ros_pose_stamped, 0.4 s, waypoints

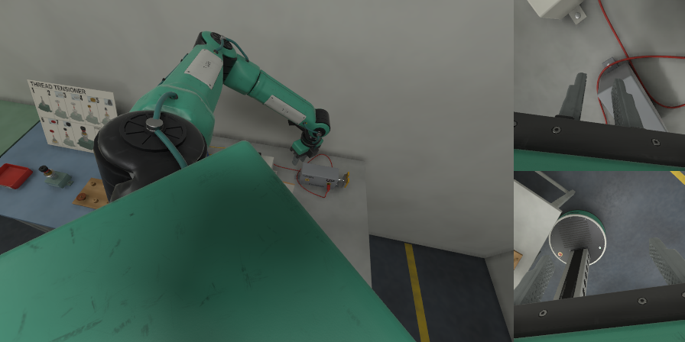R 488 -309 595, 0 0 -100, 0 -100 0, 110. L 525 422 130, -11 11 -99, 99 0 -11, 30. Base. Head 57 56. Camera 94 61 846, 30 47 -83, 84 -54 0
right_pose: {position: {x: 0.4878, y: -0.3091, z: 0.5951}, orientation: {x: -1.000, y: 0.000, z: 0.001, w: 0.000}}
right_gripper: {position: 0.1100}
left_pose: {position: {x: 0.5254, y: 0.4217, z: 0.1297}, orientation: {x: -0.705, y: -0.705, z: 0.001, w: 0.077}}
left_gripper: {position: 0.0299}
base: {forward: 0.0000, left: 0.0000, turn_left: 0.000}
head: {pan: 0.996, tilt: 0.973}

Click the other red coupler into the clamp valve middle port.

right_pose: {position: {x: 0.4878, y: -0.3091, z: 0.5953}, orientation: {x: -1.000, y: 0.000, z: 0.002, w: 0.000}}
left_pose: {position: {x: 0.5048, y: 0.5252, z: 0.1016}, orientation: {x: -0.507, y: -0.856, z: 0.060, w: 0.073}}
